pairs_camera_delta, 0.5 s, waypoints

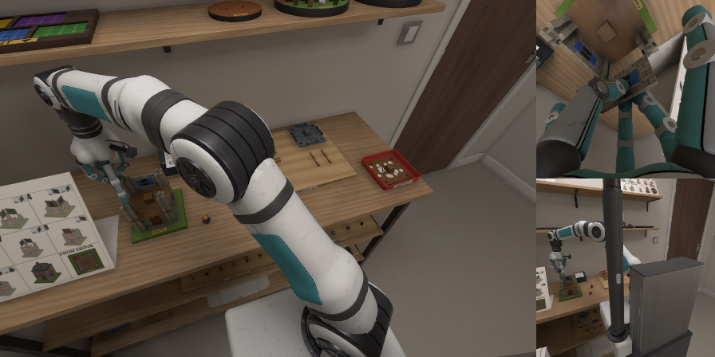R -416 -7 657, -9 67 74, -94 19 -29, 2, tips 0 -7 146, 90 -29 145, 6 8 147, -6 8 147, -89 -29 145. Base. Head -18 49. Camera 716, 0 -65 -76

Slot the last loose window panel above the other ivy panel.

position x=-1 y=+8 z=+10 grip=-2 thumb thumb_x=+0 thumb_y=+11 thumb_z=-7 index index_x=+0 index_y=+0 index_z=+0 middle middle_x=-6 middle_y=-8 middle_z=-6 ring ring_x=+7 ring_y=-8 ring_z=-5 little little_x=+0 little_y=+0 little_z=+0 | base forward=+0 left=+0 turn_left=+0.0 | head pan=+0.1 tilt=+0.0
